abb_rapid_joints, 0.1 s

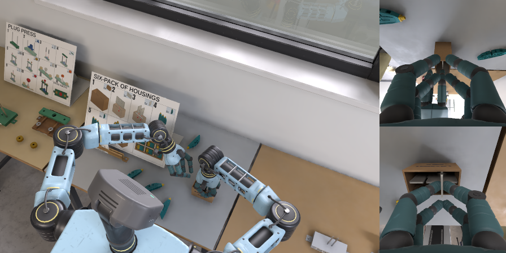R joints 77 38 -85 103 -100 89 -19, 458 -117 75, 0 1 -100, -12 -99 -1, 0, tips 19 -8 131, 19 6 131, -19 6 130, -19 -6 130. L joints 90 27 -99 87 -67 58 45, 490 -20 108, -7 -51 -86, 99 -12 -1, 7, tips 19 12 131, 19 -11 131, -19 -12 131, -19 12 131. Torso joints 714. Base. Camera -229 -246 1290, 61 18 -77, 31 -95 2
T_ROB_R: MoveAbsJ [77.4,37.8,-84.8,102.5,-100.1,89.0,-18.8], vmax, fine, tool0;
T_ROB_R: g_MoveTo 0.0;
T_ROB_R: Set_thumb [18.6,-7.8,130.8];
T_ROB_R: Set_index [18.6,5.9,130.5];
T_ROB_R: Set_middle [-18.6,5.6,130.4];
T_ROB_R: Set_ring [-18.6,-5.6,130.4];
T_ROB_L: MoveAbsJ [90.1,27.1,-99.4,86.7,-67.3,57.7,44.6], vmax, fine, tool0;
T_ROB_L: g_MoveTo 6.9;
T_ROB_L: Set_thumb [18.6,11.7,131.1];
T_ROB_L: Set_index [18.6,-11.3,131.0];
T_ROB_L: Set_middle [-18.6,-11.7,131.2];
T_ROB_L: Set_ring [-18.6,11.7,131.2];
Set_torso [714.1];
Set_base [0.0,0.0,0.0];

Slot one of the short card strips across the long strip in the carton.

T_ROB_R: MoveAbsJ [78.0,37.6,-84.4,102.6,-99.4,89.8,-18.6], vmax, fine, tool0;
T_ROB_R: Set_thumb [18.6,-8.8,130.8];
T_ROB_R: Set_index [18.6,4.9,130.5];
T_ROB_R: Set_middle [-18.6,6.6,130.4];
T_ROB_R: Set_ring [-18.6,-4.6,130.4];
T_ROB_L: MoveAbsJ [91.4,31.1,-100.2,88.6,-68.0,60.0,43.2], vmax, fine, tool0;
T_ROB_L: g_MoveTo 23.5;
T_ROB_L: Set_thumb [18.5,19.8,131.1];
T_ROB_L: Set_index [18.6,-20.3,131.0];
T_ROB_L: Set_middle [-18.6,-19.7,131.2];
T_ROB_L: Set_ring [-18.6,19.7,131.2];
Set_base [0.0,0.2,0.0];
